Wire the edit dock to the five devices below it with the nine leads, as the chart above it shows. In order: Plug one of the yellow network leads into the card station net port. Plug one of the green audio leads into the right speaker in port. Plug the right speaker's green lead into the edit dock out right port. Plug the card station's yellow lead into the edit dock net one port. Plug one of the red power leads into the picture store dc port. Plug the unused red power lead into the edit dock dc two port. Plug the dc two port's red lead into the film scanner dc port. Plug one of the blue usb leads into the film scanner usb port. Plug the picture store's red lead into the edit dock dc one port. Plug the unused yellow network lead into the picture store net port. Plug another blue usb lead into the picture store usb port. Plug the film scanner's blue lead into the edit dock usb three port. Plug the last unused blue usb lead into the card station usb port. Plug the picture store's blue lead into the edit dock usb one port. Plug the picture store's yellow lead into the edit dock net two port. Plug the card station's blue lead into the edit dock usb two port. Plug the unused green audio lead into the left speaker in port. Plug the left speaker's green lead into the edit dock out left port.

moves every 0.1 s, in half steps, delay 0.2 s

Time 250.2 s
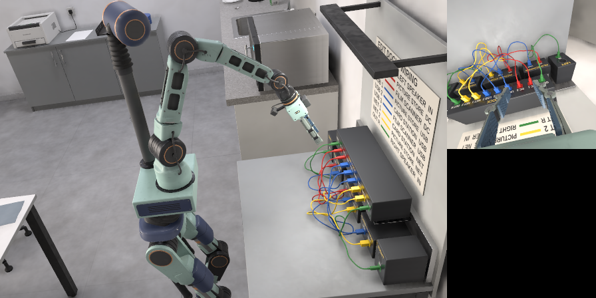C534 R558719586548588501498500600060e448611570

R490482471500500497500
R498494490
hold
hold
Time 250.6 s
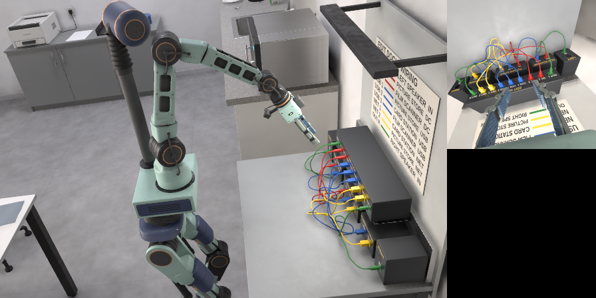C534 R552710571553585502498500600060e438608563

hold
hold
hold
hold
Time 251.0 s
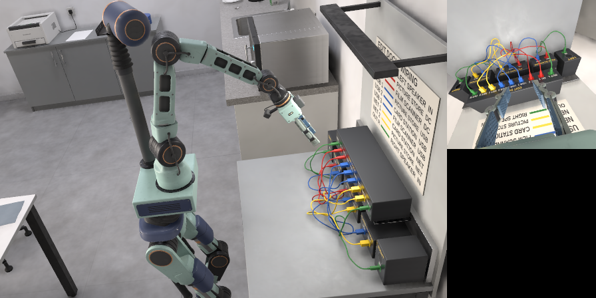C534 R552710571553585501498500600060e439608563

hold
hold
hold
hold
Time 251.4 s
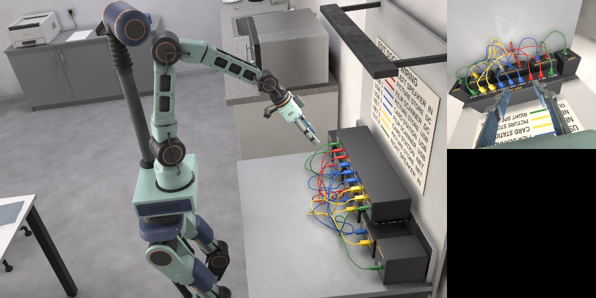C534 R552710571553585501498500600060e439608563

hold
hold
hold
hold
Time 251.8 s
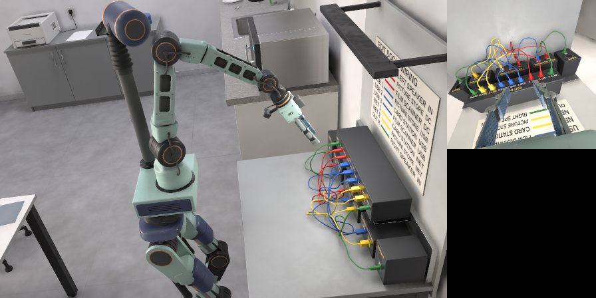C534 R552710571553585501498500600060e439608563

done
